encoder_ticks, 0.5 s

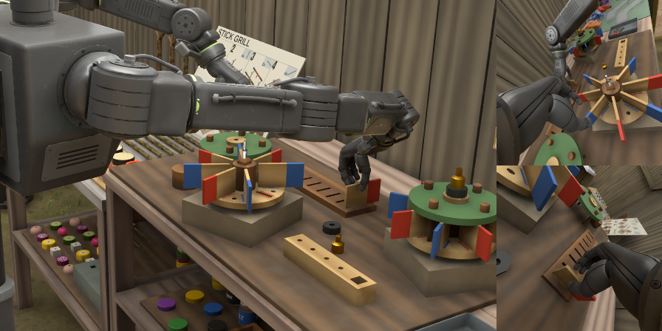R joints 80 19 -98 33 132 -62 -89, 670 -152 76, 14 -1 -99, 8 100 0, 24, tips 13 21 104, 18 57 106, 3 58 106, -11 58 102, -23 59 92. L joints 106 39 -111 104 108 -39 3, 500 43 199, -15 -10 -98, -55 84 0, 17, tips 13 -19 105, 13 -60 105, 6 -37 62, -8 -34 55, -17 -33 50. Torso joints 713. Base. Camera -557 -1137 705, 64 68 -36, 74 -68 3
2963,2268,937,2419,3548,1341,1038,24,13,21,104,18,57,106,3,58,106,-11,58,102,-23,59,92,3256,2497,784,3234,3275,1603,2086,17,13,-19,105,13,-60,105,6,-37,62,-8,-34,55,-17,-33,50,713,0,0,2048

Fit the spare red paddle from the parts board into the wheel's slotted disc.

2932,2238,953,2356,3547,1336,998,24,13,21,104,18,57,106,4,58,106,-11,58,102,-23,59,92,3256,2497,784,3234,3275,1603,2086,17,13,-19,104,13,-59,106,6,-37,62,-8,-34,55,-17,-33,50,713,0,0,2048
